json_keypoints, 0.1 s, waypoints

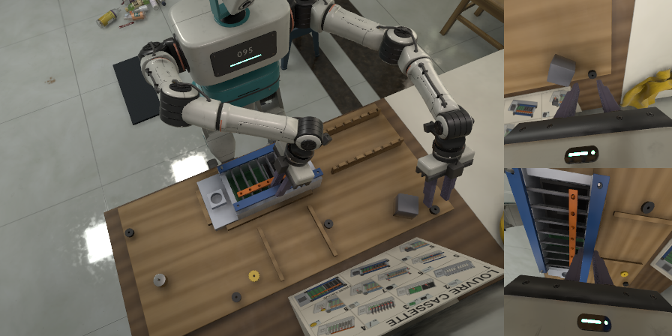R 504 -61 117, -1 -29 -96, 100 -1 -1, 23. L 711 335 92, 39 0 -92, 5 100 2, 44. Base. Camera 842 -220 1006, -43 12 -89, 39 92 -7
{"right": {"points": [505.3, -26.3, 231.6, 482.1, -61.2, 117.1, 525.1, -61.7, 116.6]}, "left": {"points": [664.9, 335.2, 202.8, 713.0, 366.9, 92.7, 709.9, 302.8, 91.7]}, "base": [0.0, 0.0, 0.000]}

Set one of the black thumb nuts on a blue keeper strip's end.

{"right": {"points": [505.7, -27.4, 232.5, 485.1, -62.1, 117.9, 523.0, -62.5, 117.5]}, "left": {"points": [676.7, 347.5, 191.2, 725.6, 379.6, 81.7, 724.8, 315.5, 81.3]}}
